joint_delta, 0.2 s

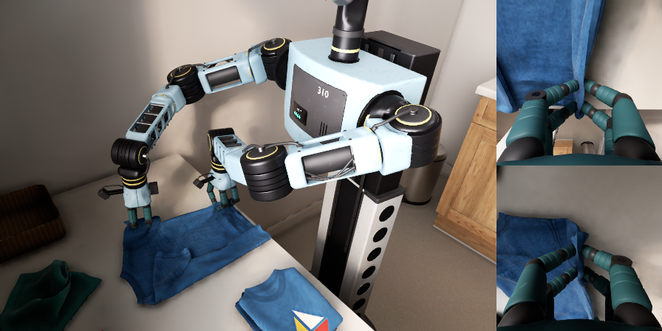R joints 70 34 -86 81 -106 80 -31, 521 -164 57, 1 0 -100, -19 -98 0, 1, tips 19 -10 128, 19 7 129, -19 9 129, -19 -8 128. L joints 74 -18 -109 79 -103 74 21, 283 -163 32, 0 0 -100, 17 -99 0, 0, tips 19 9 128, 19 -7 127, -19 -8 128, -19 8 128. Torso joints 715. Base. Camera 629 626 759, -40 -73 -56, -89 46 3

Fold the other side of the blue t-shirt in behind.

R514488501511507515471499t500517492i500474484m500473483r500526484 L508509506519503506507500t500483491i500523486m500525485r500474484 B500500500
